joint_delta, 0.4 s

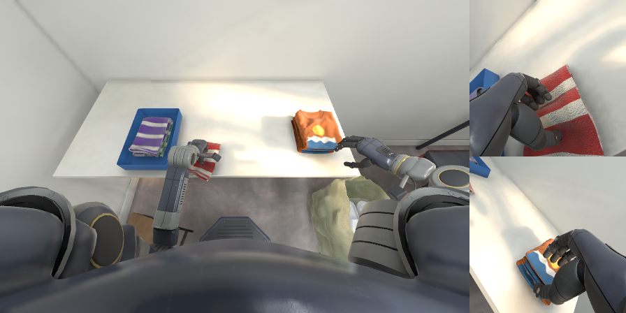R joints -56 -53 90 106 103 -64 -59, 358 -388 175, 32 19 -93, 81 46 38, 45, tips 15 17 124, 21 77 126, 4 76 125, -12 76 122, -28 79 109. L joints 17 -5 -26 107 -5 -66 5, 437 140 28, 1 0 -100, -100 7 -1, 52, tips 14 -13 124, 21 -79 125, 4 -81 125, -12 -74 122, -28 -76 109. Torso joints 624. Base. Head 0 62. Camera 96 -2 666, 47 0 -88, 0 -100 0

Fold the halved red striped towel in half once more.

Rt500500500i500500500m500499500r500500500l500499500 L494495490498456501565499t501500500i500500500m500500500r500500500l500500500 B500500500
